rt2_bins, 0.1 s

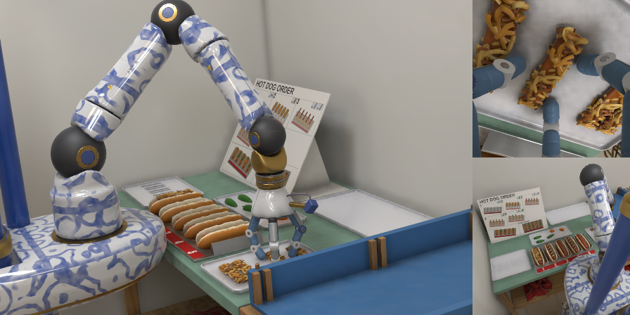R 383 -221 19, -1 -1 -100, -100 1 1, 55, tips 0 -35 146, 31 17 147, -31 18 147. Base. Camera -301 -1544 609, 41 88 -24, 89 -44 -9

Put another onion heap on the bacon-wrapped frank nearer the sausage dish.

0 128 128 128 128 128 128 158 128 128 128 127 128 128 129 128 128 128 128 128
